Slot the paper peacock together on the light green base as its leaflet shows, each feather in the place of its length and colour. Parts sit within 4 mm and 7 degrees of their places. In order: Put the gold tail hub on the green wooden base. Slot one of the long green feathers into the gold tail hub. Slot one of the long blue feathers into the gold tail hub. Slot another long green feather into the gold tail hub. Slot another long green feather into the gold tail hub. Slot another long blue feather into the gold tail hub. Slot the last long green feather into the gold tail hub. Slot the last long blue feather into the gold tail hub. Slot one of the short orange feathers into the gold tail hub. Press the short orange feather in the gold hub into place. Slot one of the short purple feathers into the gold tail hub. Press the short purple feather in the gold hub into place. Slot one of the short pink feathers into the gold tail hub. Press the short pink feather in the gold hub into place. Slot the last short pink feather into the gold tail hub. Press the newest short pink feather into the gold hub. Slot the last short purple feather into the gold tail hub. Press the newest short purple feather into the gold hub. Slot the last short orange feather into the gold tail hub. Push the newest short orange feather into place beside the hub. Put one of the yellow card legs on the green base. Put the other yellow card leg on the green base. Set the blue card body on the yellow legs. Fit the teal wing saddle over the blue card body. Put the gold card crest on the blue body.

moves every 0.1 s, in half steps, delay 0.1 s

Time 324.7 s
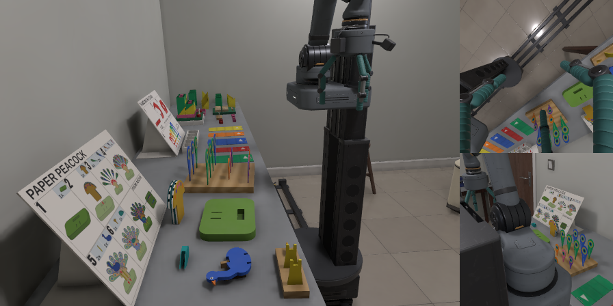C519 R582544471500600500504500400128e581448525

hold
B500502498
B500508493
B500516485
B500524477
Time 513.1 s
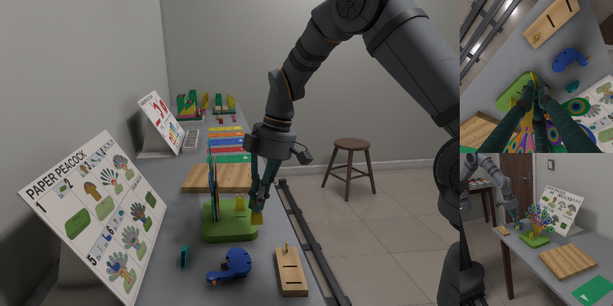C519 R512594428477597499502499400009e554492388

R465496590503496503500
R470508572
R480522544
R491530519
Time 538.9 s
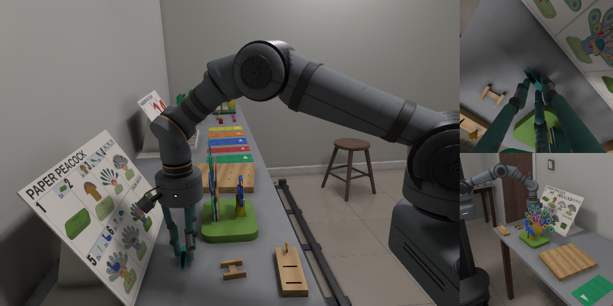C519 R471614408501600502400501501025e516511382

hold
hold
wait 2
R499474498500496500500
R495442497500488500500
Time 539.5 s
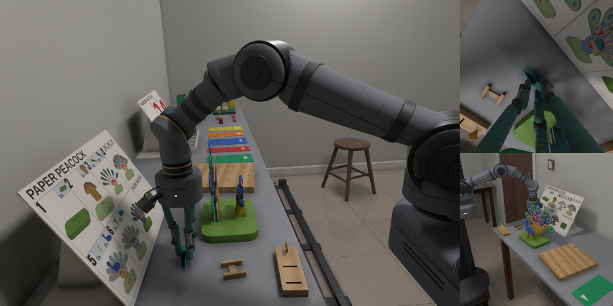C519 R471614408501600502400501501021e516511382

R490410495499468498500
R483390493499450498500
R480380490499442498500
R480378490497438499500
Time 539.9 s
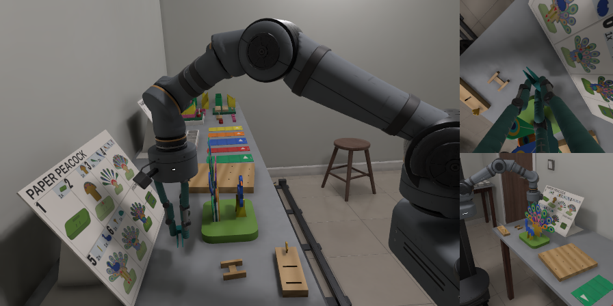C519 R469596407500600502402501479021e518503380

R483378493497436499500
R489382497497434499500
R504396507499432498500
R522416516499432496500
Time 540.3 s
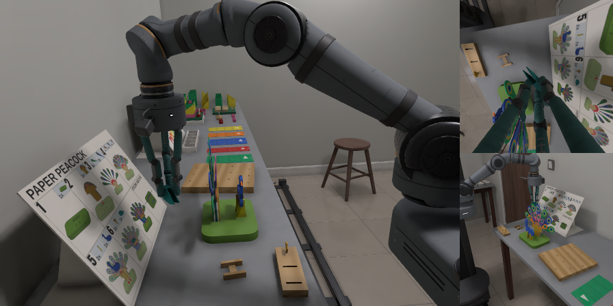C519 R465569406500600502423501436021e520498382

R542436529497432497500
R559454540497432499500
R574470550499432498500
R584480555499432498500
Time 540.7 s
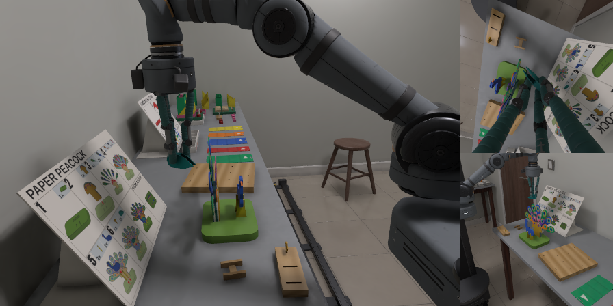C519 R473554412500600501464501407021e526493388

R586486559497432499500
R586488559497432499500
R587486559499432498500e563468522
R587486559501432497500
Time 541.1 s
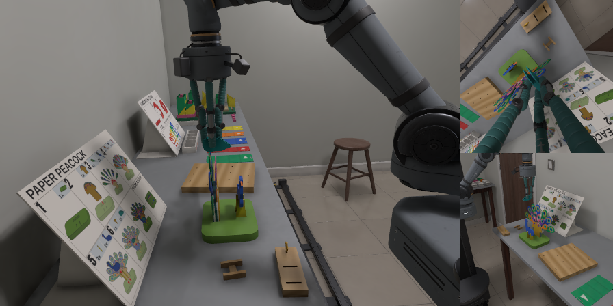C519 R491550424500600500516500401021e543482395

R585486557499432498500
R579490557499432498500
R565502555499432498500
R549518550499432498500
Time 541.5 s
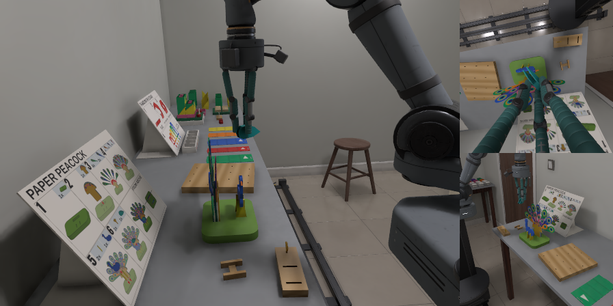C519 R510548437500600500562500422021e556477400

R520540544500432500500
R493560538500432500500
R465582530500434500500
R444596522501440502500
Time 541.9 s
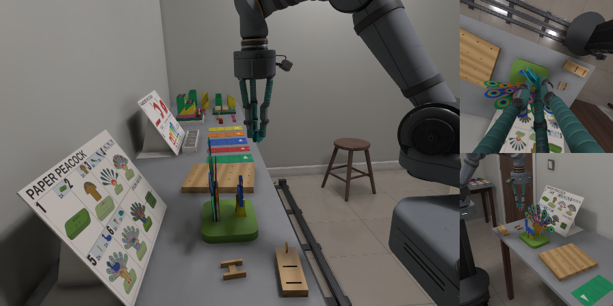C519 R516556447501600500593499463021e559479408

R445596517503450501500
R456584512503462501500
R473564506501478504500
R489546504501490504500
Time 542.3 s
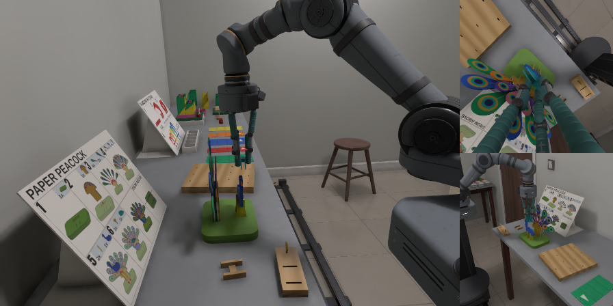C519 R504578451502600499600498503021e548491415

R496528501
R497516499
R497510499
R500506500
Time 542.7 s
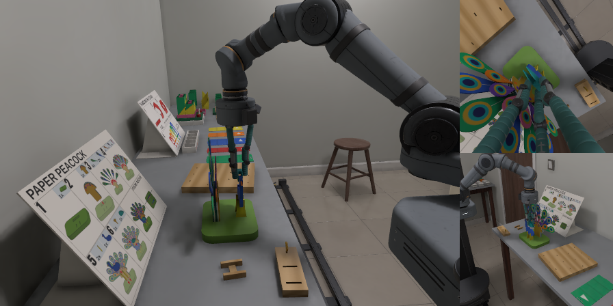C519 R503583451500600500600500506021e547492416

hold
R500500500
hold
hold
hold
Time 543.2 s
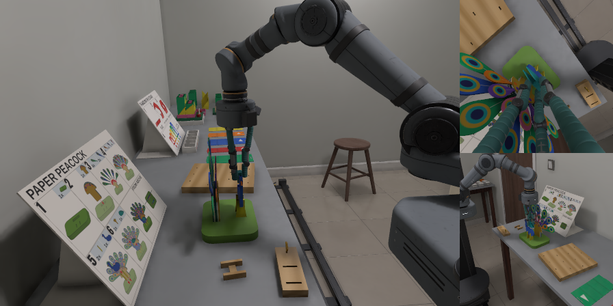C519 R503584451500600500600500505021e547492416

hold
hold
R499500498
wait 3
R502502499
hold
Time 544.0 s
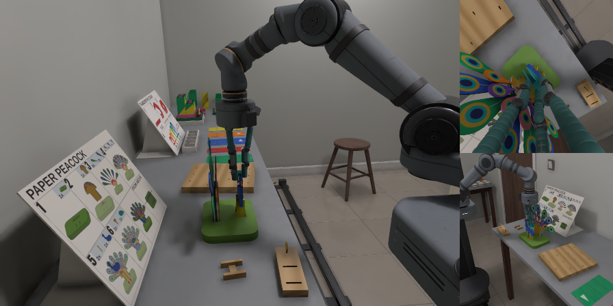C519 R503584451500600500600500505021e547492416

hold
hold
R499504503
R499508503499498498500
R501510502
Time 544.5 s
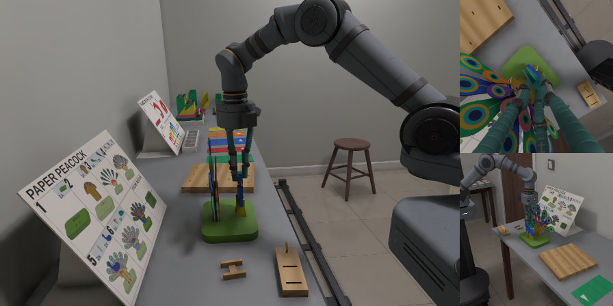C519 R503585451501600500600499506021e546493416

R500508500498498501500
R500504500
hold
hold
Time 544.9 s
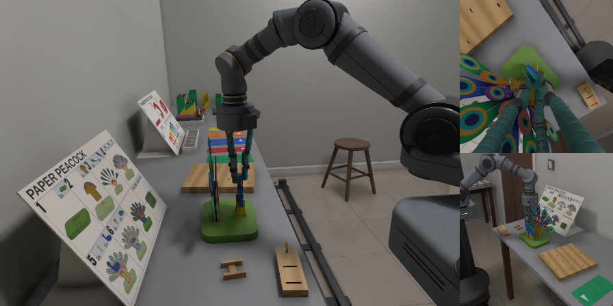C519 R503586451500600499600500507021e546493417

hold
R500504500
R500508500
R500508500
R500506500
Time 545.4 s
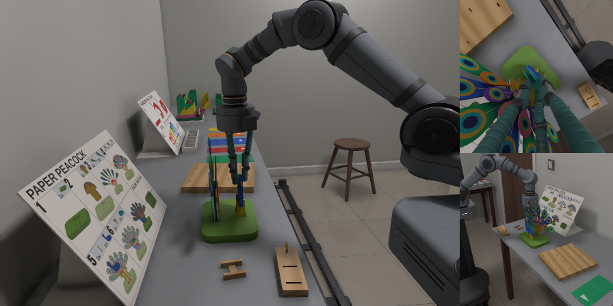C519 R503587451500600499600500507021e546493417

hold
hold
R500500500
R501496497
R501492497
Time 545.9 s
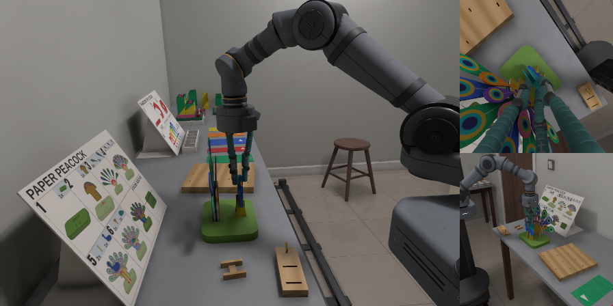C519 R503587451500600499600500507021e546494417

R500490500
hold
R500496500
R500498500
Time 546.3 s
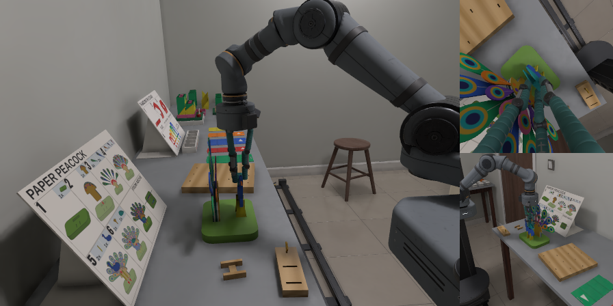C519 R503586451500600499600500507021e546493417

hold
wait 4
R498502501
hold
R498502501
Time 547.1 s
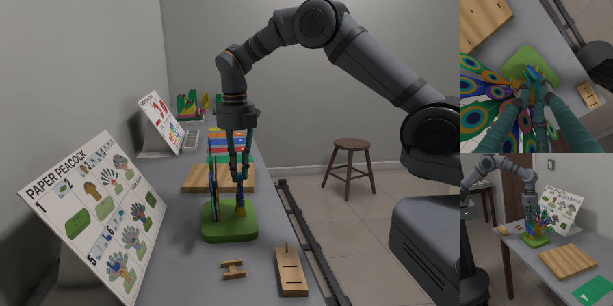C519 R503586451500600499600500507021e546493417

hold
hold
R500504500
R500508500
R500508500
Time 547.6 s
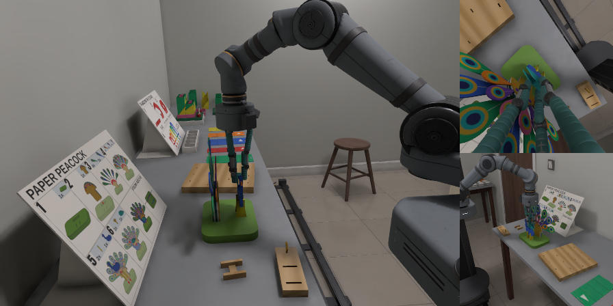C519 R503587451500600499600500507021e546494417

R500506500
R500504500
hold
hold
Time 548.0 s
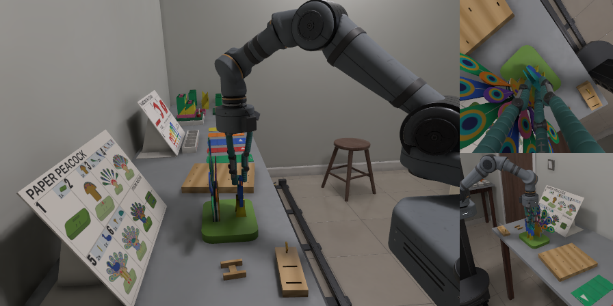C519 R503588451500600499600500507021e546494417

hold
R501508502506500498500
R501518502510500499500
R501518502513498500500
R501514502511500501500
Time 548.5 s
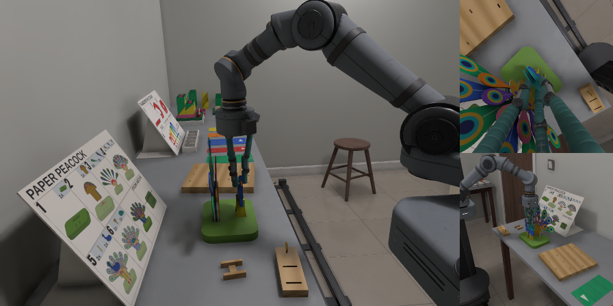C519 R503590452501600502600499507021e545493416

R501512502507500502500
R500510500
R499506498
R501502496
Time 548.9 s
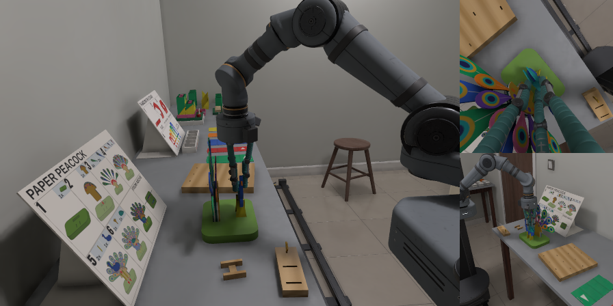C519 R503593452500600508600500507021e546492414

R501504496496500499500
R500506500491500499500
R501506502487500500500
R500506500487500500500
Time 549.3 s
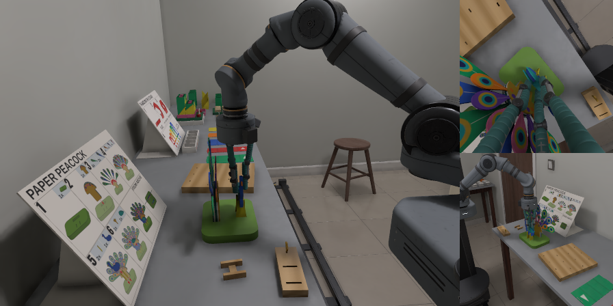C519 R503593451501600505600499507021e545494416

R500504500
hold
hold
hold
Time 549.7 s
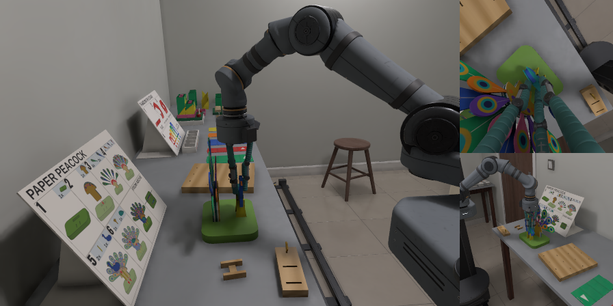C519 R503594451501600499600499507021e545496418

R499500503500500500510
R498500501500500500508
R500500500
hold
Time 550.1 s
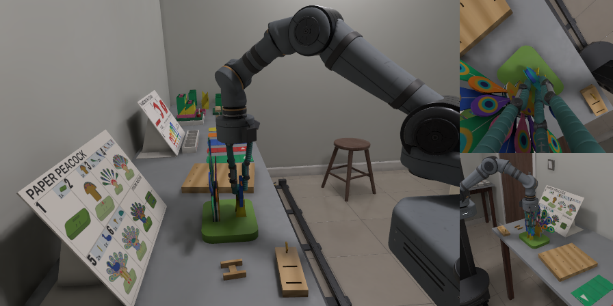C519 R503594451501600499600499507026e545496418

hold
hold
hold
R502476499
R506450500500500500497
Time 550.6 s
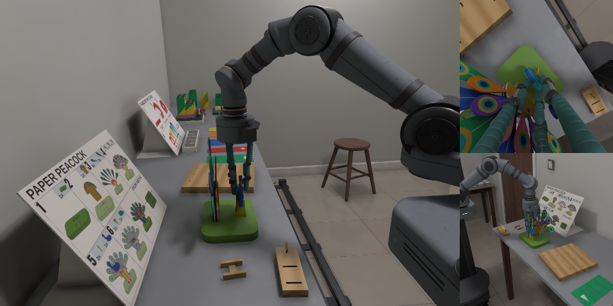C519 R503594451501600499600499507029e545496418

R528430504500502500500
R553428502500504500500
R571466473500506500500e551440469
R578514440499508498500
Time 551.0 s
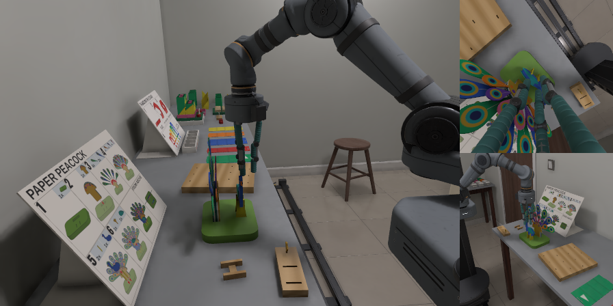C519 R514580450500600500600500505026e555485414

R564548417499506498500
R554564412499506498500
R544564407
R533558399499504498500
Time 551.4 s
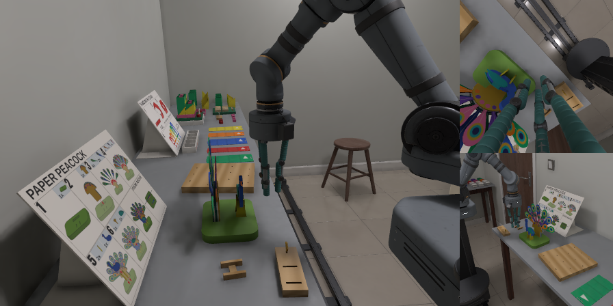C519 R525591434500600500600500500026e560478407

R522546397
R513536402
R507526420
R502516439
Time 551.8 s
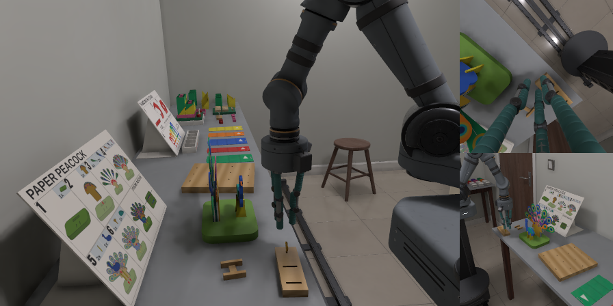C519 R529600412500600501600500499026e557476398

R501508462498500501500
R501504483
R501502496
R499502498
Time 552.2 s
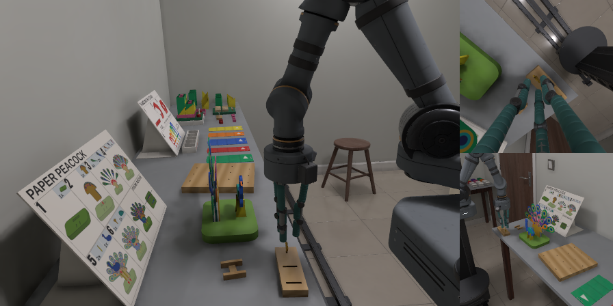C519 R529602405500600500600500499026e555476393

hold
hold
hold
R499518503500502500497
R497534503500502500496
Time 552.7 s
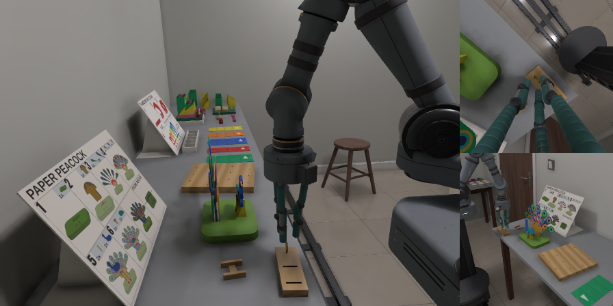C519 R529602405500600500600500499026e554476394

R497536503500502500500
R498530501
R500516500
R502504499
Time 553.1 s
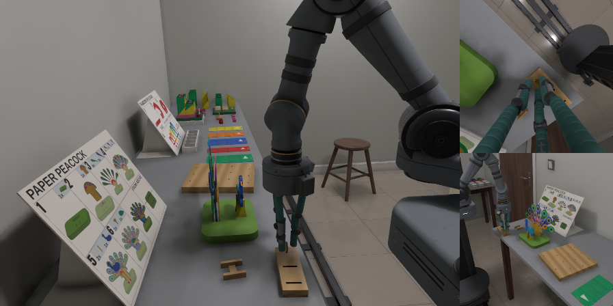C519 R529609405500600500600500498022e548480397

hold
R500500500500500500496
hold
hold
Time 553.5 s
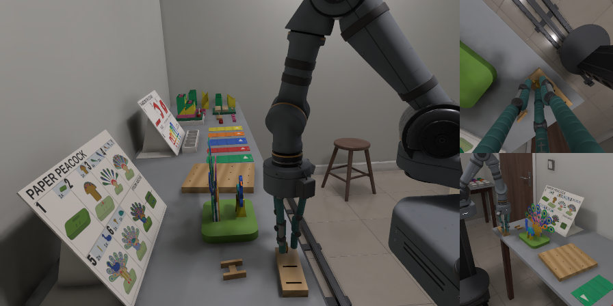C519 R529610405500600500600500498022e548481397

hold
R500500500500500500488
hold
hold
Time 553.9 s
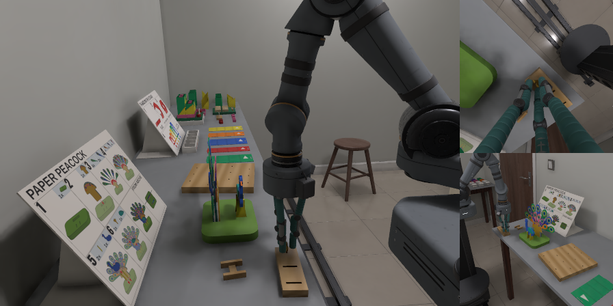C519 R529610405500600500600500498015e548481397

hold
hold
hold
R500476500
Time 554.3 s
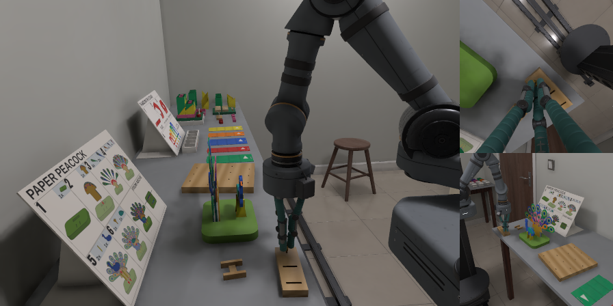C519 R529610405500600500600500498008e548481397

R495452506
R481434527500498500500
R465426549500496500500
R457420564500494500500
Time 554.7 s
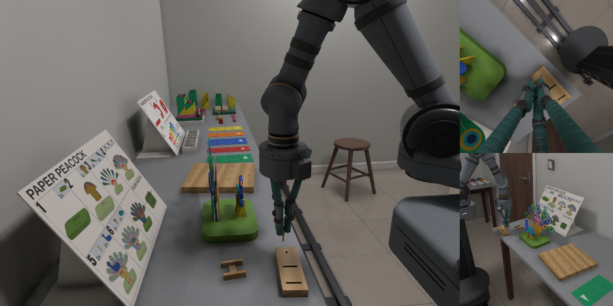C519 R526599409500600500600500499008e554476395

R454420569500494500500
R453418569500494500500
R453420569
R453420569500496500500
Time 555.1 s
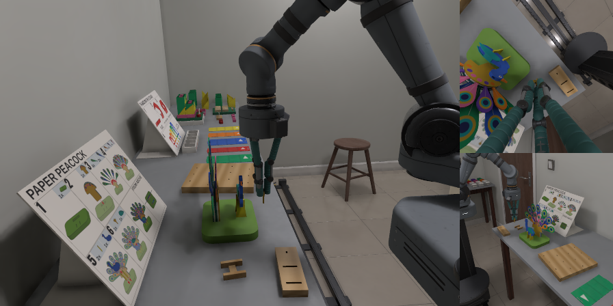C519 R516581423500600500600500503008e559475398

R454422569500494500500
R459436563502494499500
R464456551502496499500
R477490532
